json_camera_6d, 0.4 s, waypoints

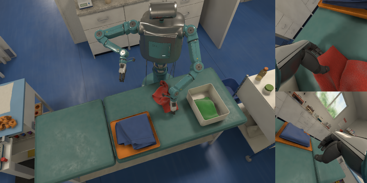R -125 -104 1616, -2 82 57, -22 55 -80, 26, tips 15 27 124, 21 67 126, 4 68 125. L 303 155 1700, 1 26 97, -16 -95 25, 50, tips 15 -14 124, 21 -79 126, 4 -79 126. Base. Camera 2253, -7 -54 -84
{"right": {"position": [-0.125, -0.104, 1.616], "rotation": [0.975, 0.139, -0.171, -0.220, 0.555, -0.802], "gripper": 0.026, "thumb": [0.015, 0.027, 0.124], "index": [0.021, 0.067, 0.126], "middle": [0.004, 0.068, 0.125]}, "left": {"position": [0.303, 0.155, 1.700], "rotation": [-0.986, 0.162, -0.028, -0.164, -0.953, 0.254], "gripper": 0.050, "thumb": [0.015, -0.014, 0.124], "index": [0.021, -0.079, 0.126], "middle": [0.004, -0.079, 0.126]}, "base": [0.000, 0.000, 0.000]}

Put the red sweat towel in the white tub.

{"right": {"position": [-0.125, -0.104, 1.616], "rotation": [0.975, 0.139, -0.171, -0.220, 0.555, -0.802], "gripper": 0.026, "thumb": [0.015, 0.026, 0.124], "index": [0.021, 0.067, 0.125], "middle": [0.004, 0.068, 0.125]}, "left": {"position": [0.300, 0.141, 1.709], "rotation": [-0.987, 0.161, -0.028, -0.163, -0.954, 0.252], "gripper": 0.050, "thumb": [0.015, -0.014, 0.124], "index": [0.021, -0.079, 0.126], "middle": [0.004, -0.079, 0.125]}, "base": [0.000, 0.000, 0.000]}
